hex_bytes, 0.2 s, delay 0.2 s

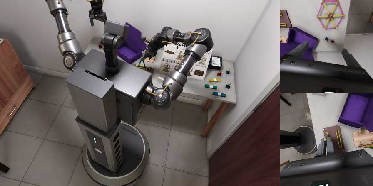R 64 1007 1050, -47 88 10, 21 0 98, 6. L -250 903 1252, 0 100 0, -88 0 47, 110. Base. Camera 1174, 4 80 60, 100 -5 0

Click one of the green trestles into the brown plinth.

7F97FF803800800800FFF800800800800800800000800800800
